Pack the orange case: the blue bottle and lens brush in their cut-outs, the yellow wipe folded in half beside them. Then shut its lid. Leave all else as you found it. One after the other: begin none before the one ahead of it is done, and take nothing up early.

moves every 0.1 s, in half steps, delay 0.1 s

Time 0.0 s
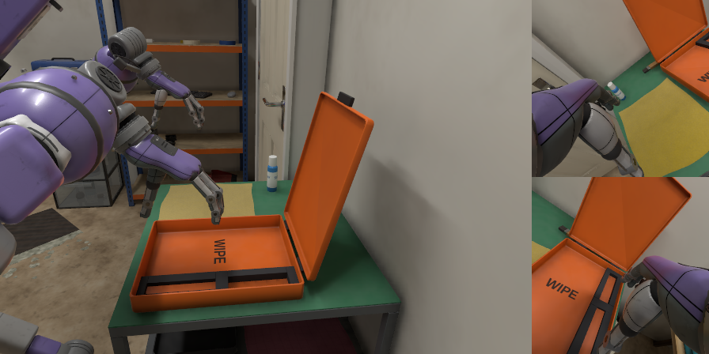C524 R470573374500600500600500505096t515488623i521606624m504606625r487607622e444537297 L446562469500600500400500495096t515512623i521394624m504394625r487393622e374561501

hold
R500494500e504508502 L500494500
R500482500e508516506 L498482499e493478501
R498466499e508514511 L497466501e488458501
R498454499e506506514 L500454500e484442501
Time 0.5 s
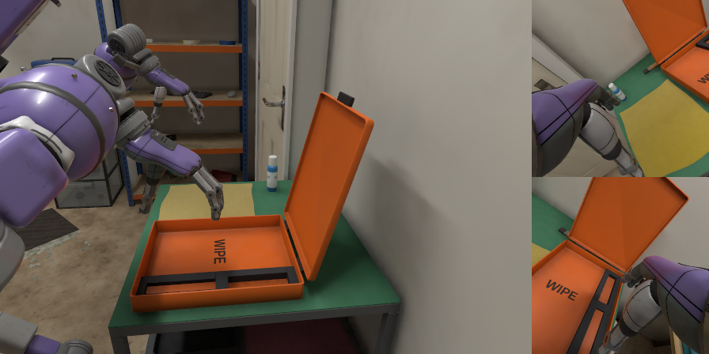C524 R470569374500600500600500505096t515488623i521606624m504606625r487607622e445539298 L446558469500600500400500495096t515512623i521394624m504394625r487393622e373557501

R500442500e505496516 L500442500e479424501
R502442501501500498500e502488517 L500442500501500498500e479422501
R500452500e502486514 L500452500e482436500
R499466502e501488512 L501466498e489454499
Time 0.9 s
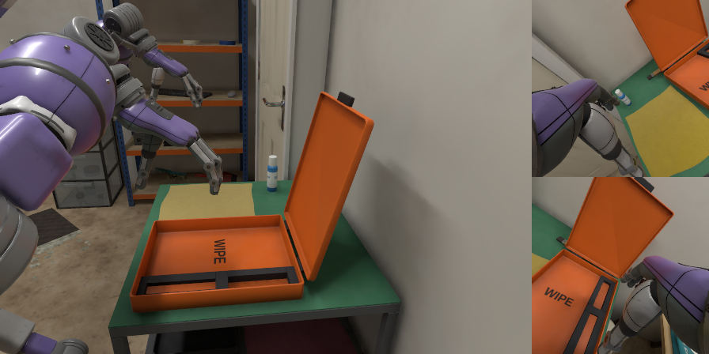C524 R469558374501600501600499505096t515488623i521606624m504606625r487607622e446537301 L446547469500600501400500495096t515512623i521394624m504394625r487393622e369541501

R500466500e501488512 L502464501e489454499
R500466500e501488512 L502464501e489452499
R500464500e499490515 L500462500e489448499
R502468501e499494515 L500468500e494458499
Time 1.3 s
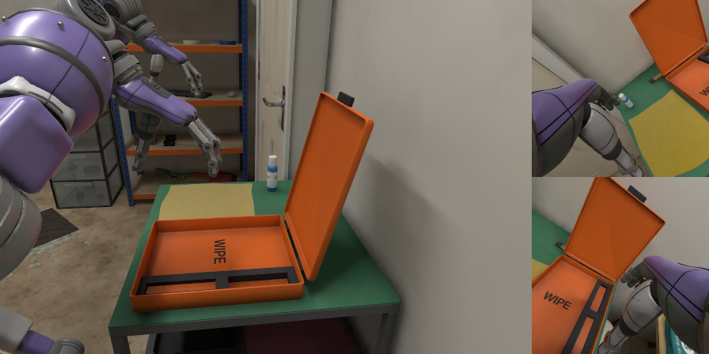C524 R469550374501600501600499505096t515488623i521606624m504606625r487607622e446535304 L446539469500600501400500495096t515512623i521394624m504394625r487393622e367530501

R503484499499500502500e499500511 L502482501499500502500e498476499
Re499506506
hold
hold
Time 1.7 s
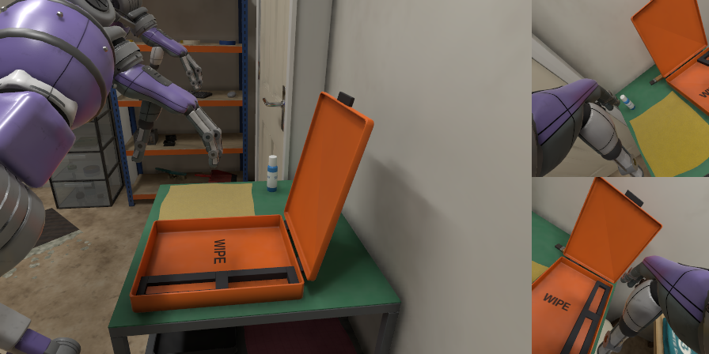C524 R470549374500600500600500505096t515488623i521606624m504606625r487607622e445535305 L446537469499600500400499495096t515512623i521394624m504394625r487393622e366527501

hold
hold
B500502498
B498507494
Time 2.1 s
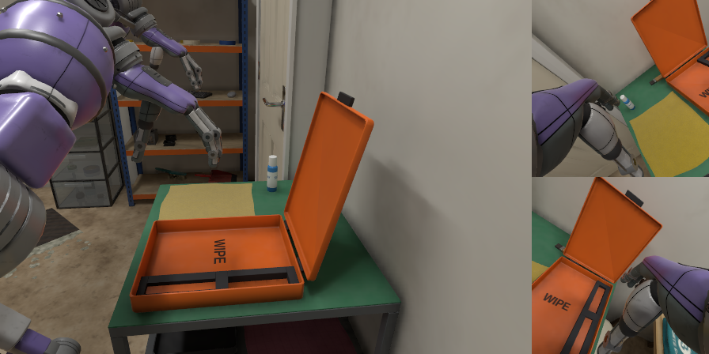C524 R470548374500600500600500505096t515488623i521606624m504606625r487607622e445535305 L446537469500600500400500495096t515512623i521394624m504394625r487393622e367527501

B496515488
B495522481
B494528476
B493532473
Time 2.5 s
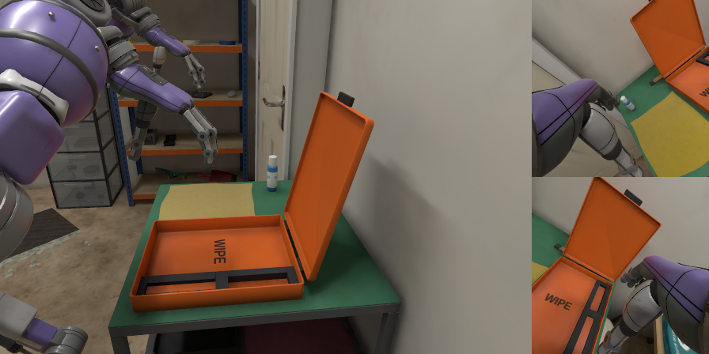C524 R468548375500600500600500501096t515488623i521606624m504606625r487607622e442535308 L448537472500600500400500499096t515512623i521394624m504394625r487393622e369527505

B493534471
B493535470
B493533471
B493530474
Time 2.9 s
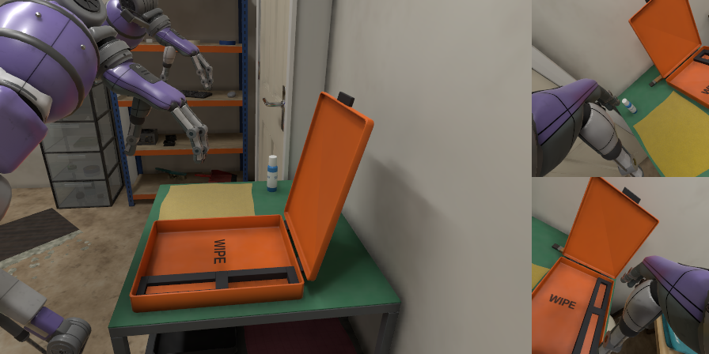C524 R463548380500600500600500492096t515488623i521606624m504606625r487607622e430535316 L453537478500600500400500508096t515512623i521394624m504394625r487393622e378527520

B494526477
B496520482
R500500500 L501500498 B497513488
B499506495
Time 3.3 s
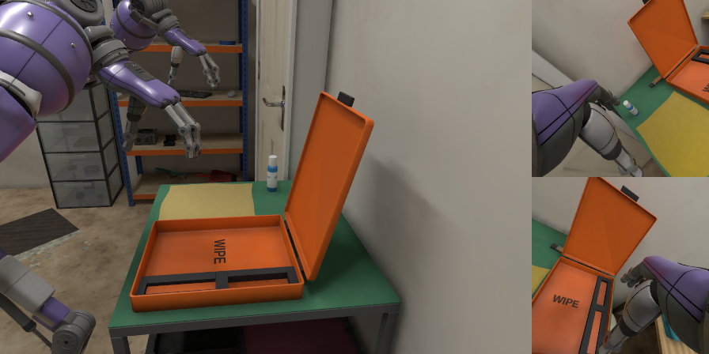C524 R461548383500600500599500486096t515488623i521606624m504606625r487607622e425535319 L456537481500600500401500514096t515512623i521394624m504394625r487393622e383527526

hold
hold
hold
hold
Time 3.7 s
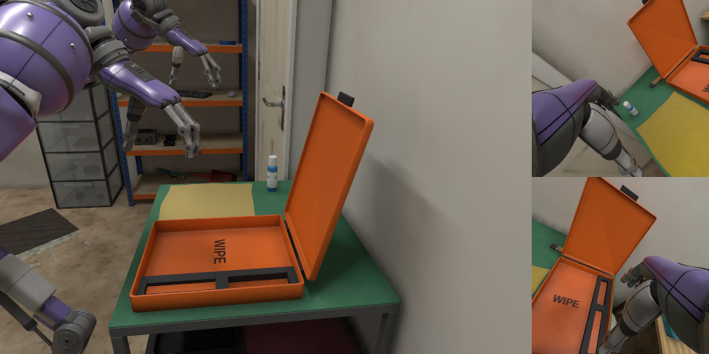C524 R461548383500600500599500486096t515488623i521606624m504606625r487607622e424535320 L456537481500600500401500514096t515512623i521394624m504394625r487393622e384527527

E499501
E485511
E463527
E445540
E446540
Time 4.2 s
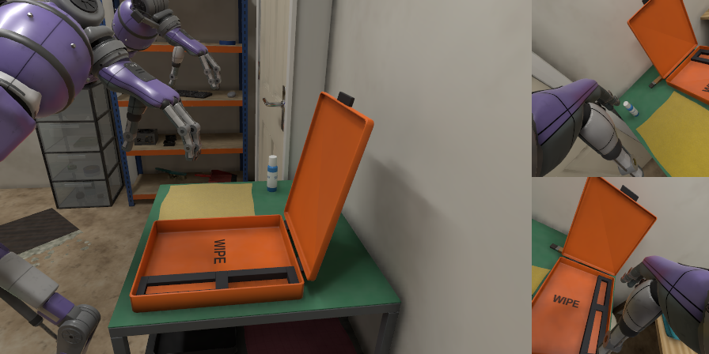C524 R461548383500600500599500486096t515488623i521606624m504606625r487607622e424535320 L456537481500600500401500514096t515512623i521394624m504394625r487393622e384527527

hold
hold
hold
hold
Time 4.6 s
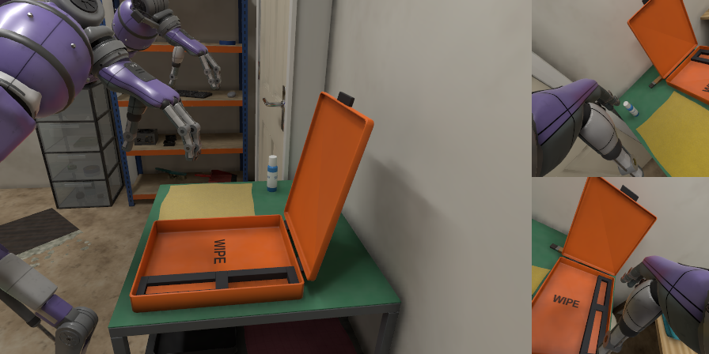C524 R461548383500600500599500486096t515488623i521606624m504606625r487607622e424535320 L456537481500600500401500514096t515512623i521394624m504394625r487393622e384527527

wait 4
Li501500500r500505501
Lm501500500r500528499
Li502500500m502500500r501560477
Lr502558452
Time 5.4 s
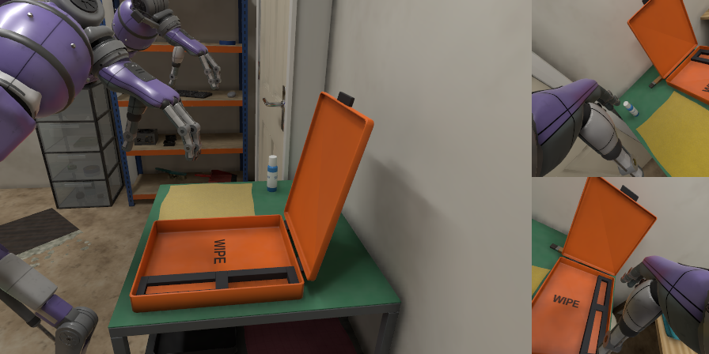C524 R461548383500600500599500486096t515488623i521606624m504606625r487607622e424535320 L456537481500600500401500514096t515512623i522394624m505394625r487413622e384527527

Lr505532448
Lr502507468
Lr500501491
Lr500500497
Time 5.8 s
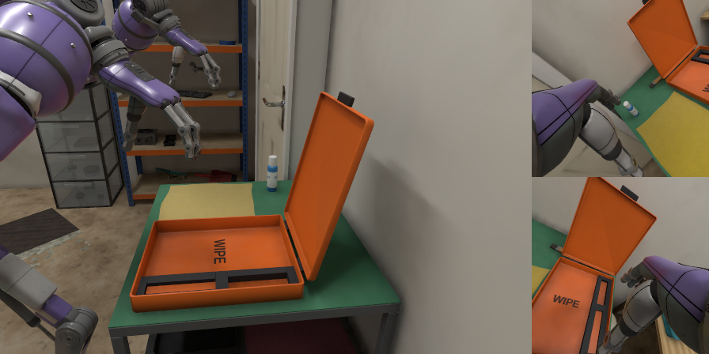C524 R461548383500600500599500486096t515488623i521606624m504606625r487607622e424535320 L456537481500600500401500514096t515512623i523394624m506394625r490460569e384527527

R502504492500496500500 L506508502496498500500t500496501i500507501m500504500
R507514472498488498500e476492455 L520524507484496497500t500490501i500513501m500510500
R512524448498480496500e452486418 L534540511472492497500t500489501i501514501m500512500
R517532429498472494500e434502405 L541552514466490496500t500488500i501511500m500512500
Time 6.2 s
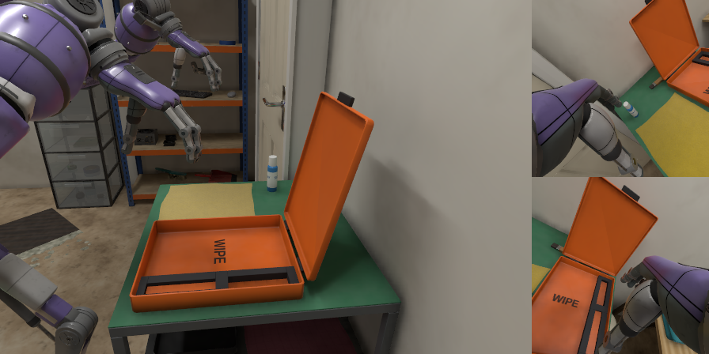C524 R462550379501600499600499492096t515488623i521606624m504606625r487607622e419534312 L459540481501600492401502512087t515505624i523405626m506401625r490460566e389541526

R518538415500468492500e420524404 L541556516466488497500t500490500i500504500m500511500
R518542411498464492500e416542414 L541558518466488497500t500494500i500503500m500505500
R520542409498464492500e415544428 L543558518464488494500t500497500i500501500m500501500
R522542411498464492500 L543558516464488494500t500489500i500506500m500504500r500500499
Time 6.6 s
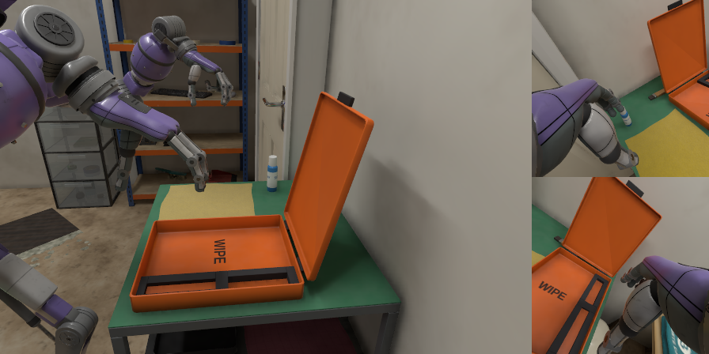C524 R466557364506600499599494513096t515488623i521606624m504606625r487607622e407538298 L467550484504595470400506504067t515495624i524412626m506412625r490460566e392558521

R522542411498464492500 L543558516464488496500t500498500i499500500m500501500r500499500
R520540413498466492500 L541556516466488496500t500501500i500499500m500501500r500500501
R520540411498466492500 L543560516464488494500i500498500r500500501
R520540413496466492500 L543560516464488494500
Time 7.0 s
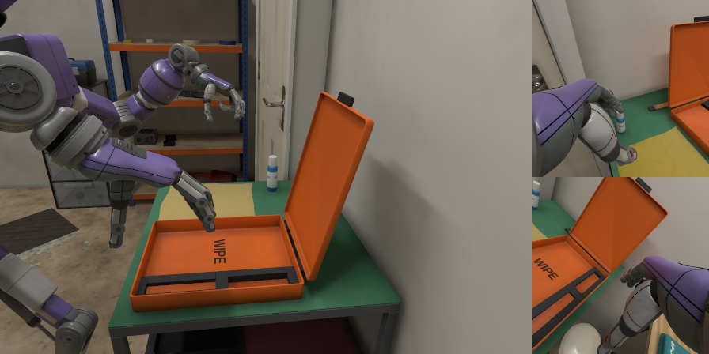C524 R471567343512599501591489541096t515488623i521606624m504606625r487607622e387545285 L477564486512582444401509492063t515491624i523413626m506414625r490460566e391577512

R519536423496468492500 L543560516464488494500
R515530439498474494500 L543560516464488494500
R510518458498482496500 L543560514464488496500
R505508480 L543560514464488496500
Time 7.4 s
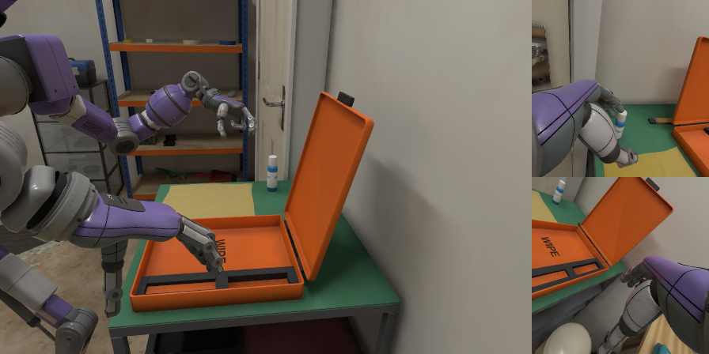C524 R475574328517599502580485558096t515488623i521606624m504606625r487607622e382546283 L487576489520564426402509481064t515492624i524413626m506414625r490460566e391586503

L543560514464488494500
L541558514464488494500
L541560514464488496500
L543562514464488496500
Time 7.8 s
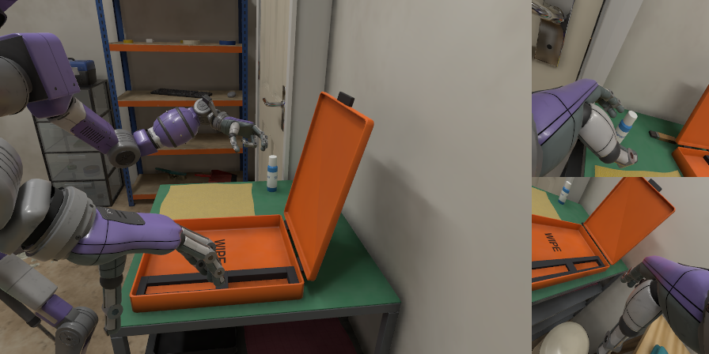C524 R475574327517598502578485560096t515488623i521606624m504606625r487607622e382546283 L496587492528541413404506471064t515492624i524413626m506414625r490460566e396591494

L542556512468488495500
L536548510472490497500
L524536505478492497500
L512520503
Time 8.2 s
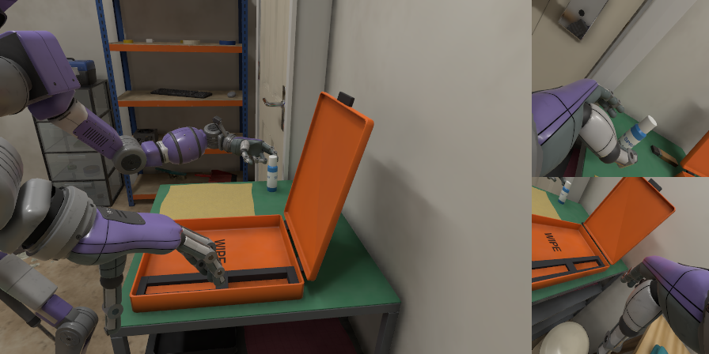C524 R475574327517598502578485560096t515488623i521606624m504606625r487607622e382546283 L504598494535520409407501464064t515492624i524413626m506414625r490460566e403592488

L504506502498498500500
hold
L500500500
L502500496t500495500i500504500m500504500
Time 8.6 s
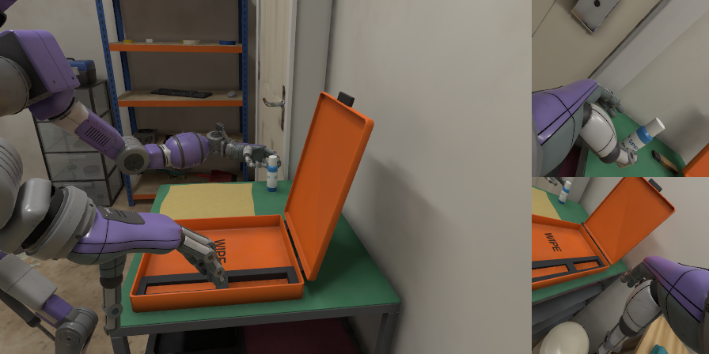C524 R475574327517598502578485560096t515488623i521606624m504606625r487607622e382546283 L505599494537517409407500463064t515492624i524413626m506414625r490460566e404592488

L507502484m500505500
L511506474t500495500i500504500m501505500
L513508469t500496500i500505500m501505500
L513506471t500496500m500505500
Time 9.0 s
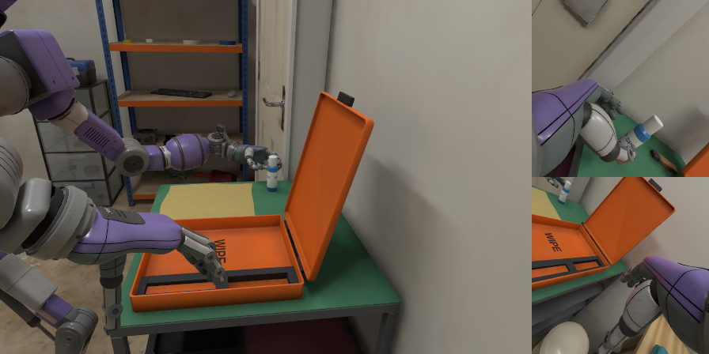C524 R475574327517598502578485560096t515488623i521606624m504606625r487607622e382546283 L507600489537517409407500463053t515487624i524419626m507419625r490460566e404593486

L513506471t500496500i500505500m500505500
L513506473t500496500i500505500m500505500
L513506473t500496500i500506500m500505500
L509504478t500496500i500506500m500505500
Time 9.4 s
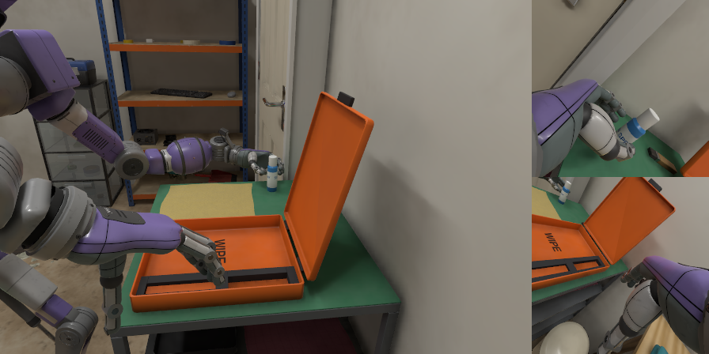C524 R475574327517598502578485560096t515488623i521606624m504606625r487607622e382546283 L510601483537517409407500463042t515482624i524425626m506426625r490460566e405594482

L505502486t500496500i500506500m500505500
Lt500496500i500506500m500505500
Lt500496500i500506500m500505500
L500500502t500496500i500506500m500505500
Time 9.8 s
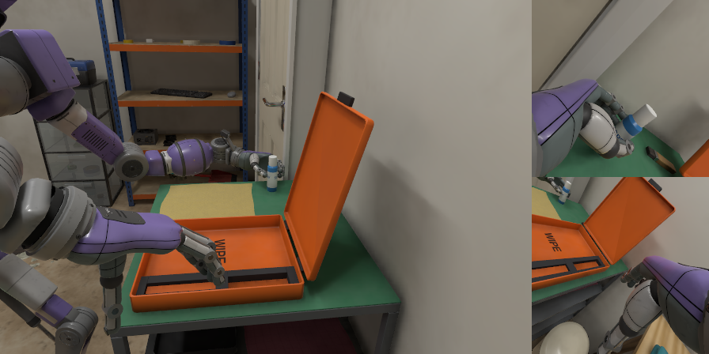C524 R475574327517598502578485560096t515488623i521606624m504606625r487607622e382546283 L511602482537517409407500463030t515478624i524433626m506432625r490460566e405594481

Lt500495500i500506500m500505500
Lt499500500i500501500m500505500
Lt500494499i500504499m500502499r500500499
Lt501487497i499506498m500504498r500500497
Lt501480495i499509497m499506497
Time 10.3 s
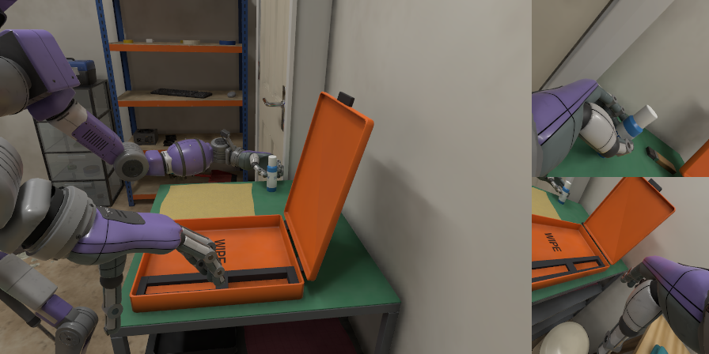C524 R475574327517598502578485560096t515488623i521606624m504606625r487607622e382546283 L511602482537517409407500463026t515476625i524436626m507435625r490460565e406594482

Lm499507497r500500497
Lt501481495i499511497m499509497r500500497
Lr500500497
L500492498r500500497
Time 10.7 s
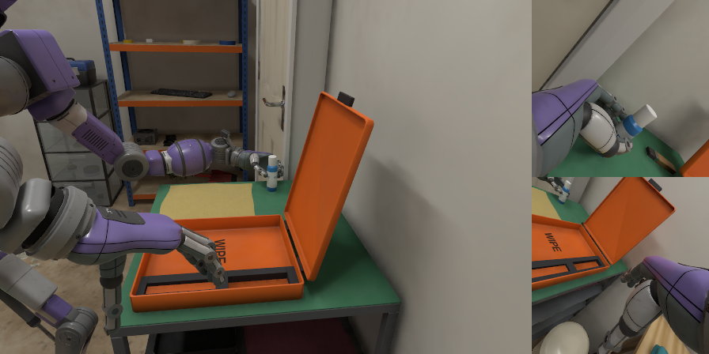C524 R475574327517598502578485560096t515488623i521606624m504606625r487607622e382546283 L511602482537517409407500463024t515475624i524436626m506436625r490460562e406594482

L498470496t502481495i498510497r500499497
L497454488504504496500
L491454470512512491500r500499497
L488466451521518487500
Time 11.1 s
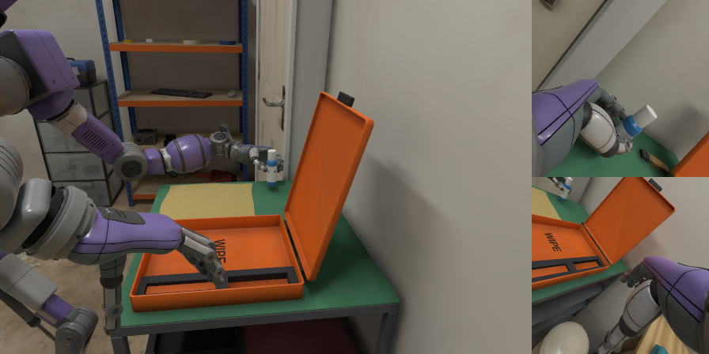C524 R475574327517598502578485560096t515488623i521606624m504606625r487607622e382546283 L510594479534520408406504466024t515476624i524436626m506436626r490459558e405594482

L487480441523522485500
L485488439525522483500r500499499
L485492437525522483500
L485492439523522483500
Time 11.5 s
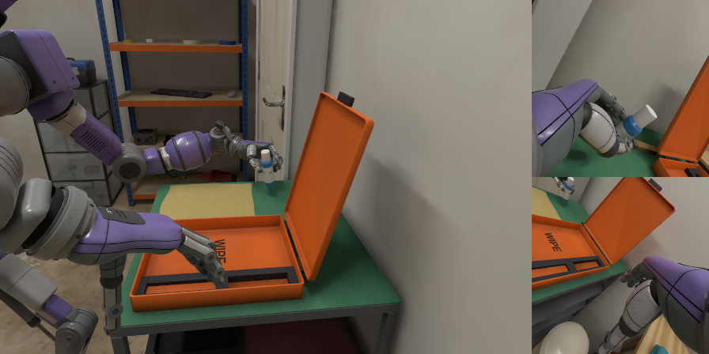C524 R475574327517598502578485560096t515488623i521606624m504606625r487607622e382546283 L506592466523533409403520483024t515476624i524436626m506436626r490458556e404595481

L483492437523524483500
L483490437525524483500
L485492437525522485500
L485492437523522485500
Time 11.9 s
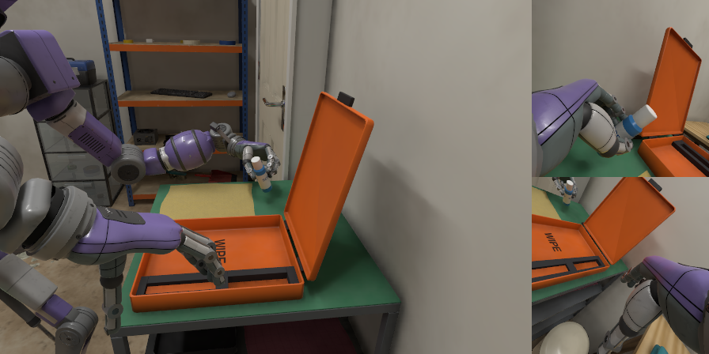C524 R475574327517598502578485560096t515488623i521606624m504606625r487607622e382546283 L503590453513547413406533504024t515476624i524436626m506436626r490457556e405596479

L485492437523522483500
L485490437525522483500
L487492435525524483500
L491492436525522483500e521494483
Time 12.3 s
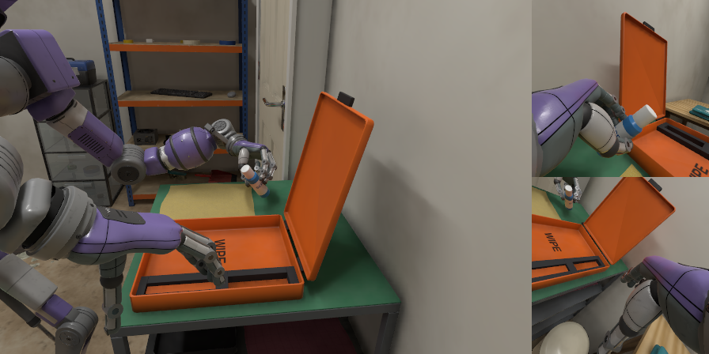C524 R475574327517598502578485560096t515488623i521606624m504606625r487607622e382546283 L499589440505561421413541526024t515476624i524436626m506436626r490457556e407595478

L493494436523522483500
L495494434523522483500
L497494434525524485500
L501494434525522485500
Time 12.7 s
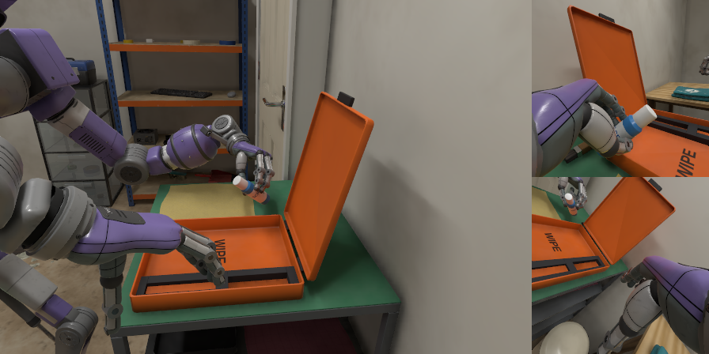C524 R475574327517598502578485560096t515488623i521606624m504606625r487607622e382546283 L498589426501574432424544547024t515476624i524436626m506436626r490457556e412593474

L505496434525522483500
L507498434523522483500
L507496434523522483500
L507496434525522483500
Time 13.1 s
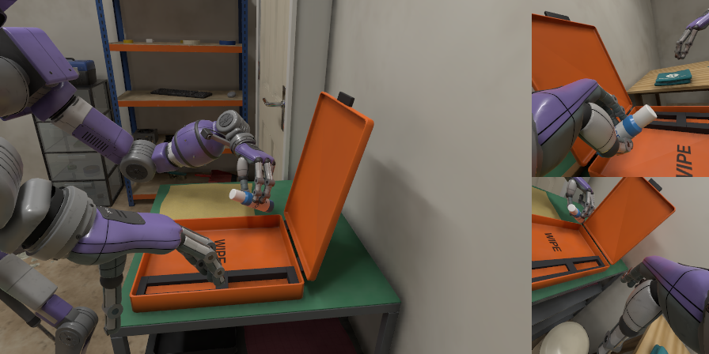C524 R475574327517598502579485560096t515488623i521606624m504606625r487607622e382546283 L499589415501583445436543564024t515476624i524436626m506436626r490457556e418590471

L507496432525522483500
L507498432525522483500
L507498434523522483500
L505498434523520483500
